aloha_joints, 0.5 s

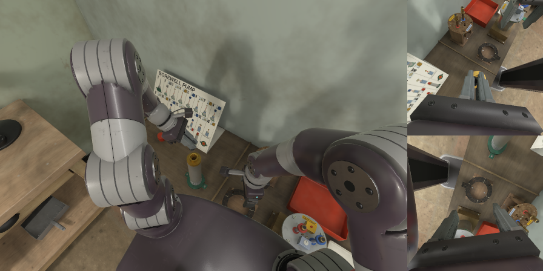R joints -41 -3 41 120 0 21 109, 248 -23 294, 0 0 -100, 92 38 0, 78. L joints 33 1 41 112 45 51 31, 323 217 337, 11 -58 -81, -98 -18 0, 11. Torso joints 832. Base. Head 24 56. Camera 5 30 936, 51 23 -83, 41 -91 0
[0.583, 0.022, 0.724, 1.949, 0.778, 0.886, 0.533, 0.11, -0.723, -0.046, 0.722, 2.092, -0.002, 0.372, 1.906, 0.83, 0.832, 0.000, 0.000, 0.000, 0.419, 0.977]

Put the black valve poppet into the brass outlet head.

[0.722, 0.059, 0.775, 1.953, 0.718, 0.859, 0.410, 0.08, -0.724, -0.048, 0.723, 2.094, -0.006, 0.371, 1.910, 0.83, 0.832, 0.000, 0.000, 0.000, 0.419, 0.977]
